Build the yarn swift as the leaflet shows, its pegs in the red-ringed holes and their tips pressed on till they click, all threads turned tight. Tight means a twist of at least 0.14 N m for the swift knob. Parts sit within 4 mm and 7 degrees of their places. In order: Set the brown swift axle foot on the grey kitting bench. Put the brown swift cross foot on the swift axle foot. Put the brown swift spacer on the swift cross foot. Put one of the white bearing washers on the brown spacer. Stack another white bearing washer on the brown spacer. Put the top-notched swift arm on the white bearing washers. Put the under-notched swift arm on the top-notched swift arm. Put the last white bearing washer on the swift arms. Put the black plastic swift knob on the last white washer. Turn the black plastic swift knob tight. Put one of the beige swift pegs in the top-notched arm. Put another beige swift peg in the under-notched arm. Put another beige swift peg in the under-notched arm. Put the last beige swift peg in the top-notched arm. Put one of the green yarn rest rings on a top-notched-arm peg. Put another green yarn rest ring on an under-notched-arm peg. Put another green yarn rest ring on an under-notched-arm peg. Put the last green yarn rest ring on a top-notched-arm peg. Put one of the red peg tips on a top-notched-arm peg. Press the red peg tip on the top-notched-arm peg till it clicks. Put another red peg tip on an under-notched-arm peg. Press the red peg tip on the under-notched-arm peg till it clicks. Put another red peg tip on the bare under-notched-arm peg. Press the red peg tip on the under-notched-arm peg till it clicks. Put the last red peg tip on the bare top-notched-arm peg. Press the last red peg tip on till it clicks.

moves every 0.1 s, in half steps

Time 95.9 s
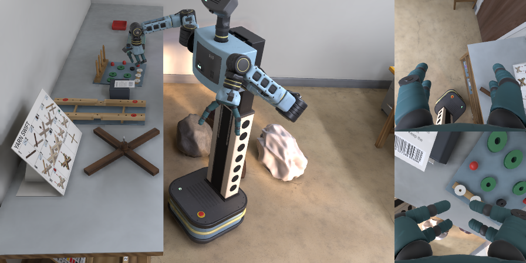C538 R427766748499600500438499578027t519478609i519521609m481522609r481479609e499696766 L535689505479588456402483513112t519566631i519434631m481434631r481566631e604688541

hold
hold
hold
hold
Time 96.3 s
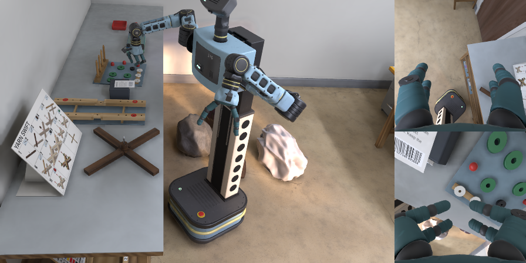C538 R426766748500600500438500578027t519478609i519521609m481522609r481479609e499696766 L533689505480588456402484513112t519566631i519434631m481434631r481566631e604688541

R504522501
R502548500
R502578502e480506498
R502592502e476512497
